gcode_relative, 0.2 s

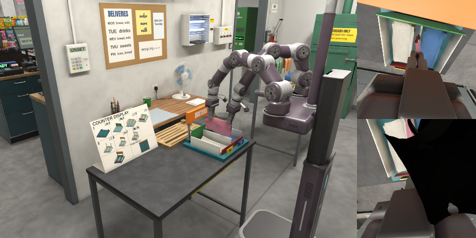R 379 80 199, 24 4 -97, 0 -100 -4, 8. L 519 80 197, 0 6 -100, 0 -100 -6, 8. Base. Camera -371 1444 832, 61 -70 -37, -76 -65 -1

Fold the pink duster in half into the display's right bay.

T1 G91 G1 X0.1 Y-13.6 Z-10.9 A1.1 B0.3 C0.2 S4.3
T2 G91 G1 X0.0 Y-13.7 Z-10.1 A2.5 B-0.2 C0.0 S4.5
